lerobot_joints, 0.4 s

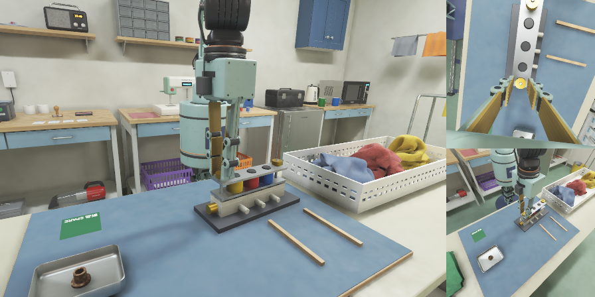R joints 23 43 99 0 37 61, 766 -319 146, 0 0 -100, 100 9 0, 36. Torso joints 161. Base. Camera 1240 -587 354, -83 47 -29, 49 87 3
{"j1.pos": 23.4, "j2.pos": 43.4, "j3.pos": 99.0, "j4.pos": 0.1, "j5.pos": 37.4, "j6.pos": 61.3, "grip.pos": 21, "t1.pos": 160.9, "forward.pos": 0.0, "left.pos": 0.0, "turn_left.pos": 0.0}

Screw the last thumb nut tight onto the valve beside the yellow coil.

{"j1.pos": 23.5, "j2.pos": 43.4, "j3.pos": 99.0, "j4.pos": 0.2, "j5.pos": 37.5, "j6.pos": 23.2, "grip.pos": 21, "t1.pos": 160.9, "forward.pos": 0.0, "left.pos": 0.1, "turn_left.pos": 0.0}
